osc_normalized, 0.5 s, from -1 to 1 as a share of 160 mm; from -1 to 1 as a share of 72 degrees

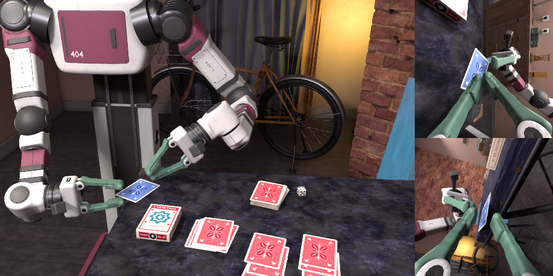R 377 118 3, -22 98 1, 0 1 -100, 26. L 340 193 41, 39 -75 -54, 25 -48 84, 0. Camera 1128 398 481, -91 -9 -40, -9 100 0

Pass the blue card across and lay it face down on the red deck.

[0.001, -0.001, -0.004, 0.000, 0.000, 0.000, 1.00, 0.001, -0.001, 0.000, 0.000, 0.000, 0.000, 0.90]
